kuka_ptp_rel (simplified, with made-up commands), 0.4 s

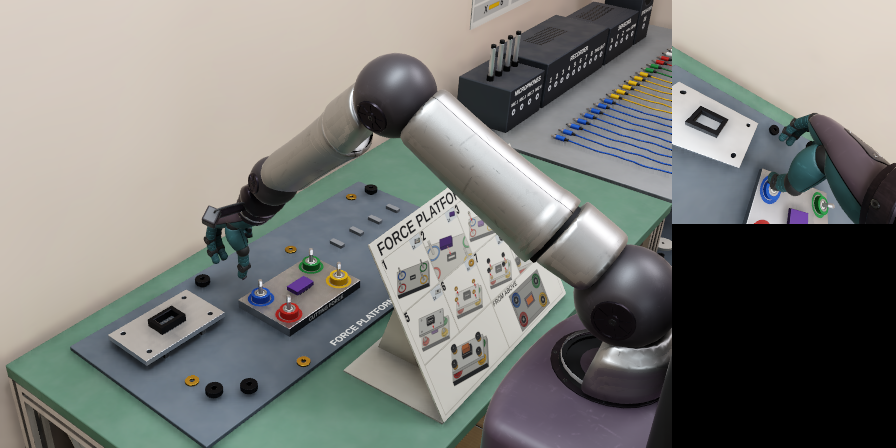R joints -7 60 -16 73 29 12 -13, 735 -28 103, 0 0 -100, 98 -17 0, 51, tips 15 14 124, 24 80 125, 6 81 125, -10 40 65, -21 39 59. Torso joints 774. Base. Camera -164 821 951, 52 -67 -53, -78 -62 1

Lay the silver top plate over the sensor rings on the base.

PTP_REL {A1 -8.12, A2 4.77, A3 -4.10, A4 -8.01, A5 -0.59, A6 4.53, A7 5.66}
GRIP(52.2)
SET_thumb({thumb_x 0.0, thumb_y -2.0, thumb_z 0.0})
SET_index({index_x 0.0, index_y 0.8, index_z 0.0})
SET_middle({middle_x 0.0, middle_y 1.2, middle_z -0.1})
SET_ring({ring_x 0.1, ring_y 0.0, ring_z 0.9})
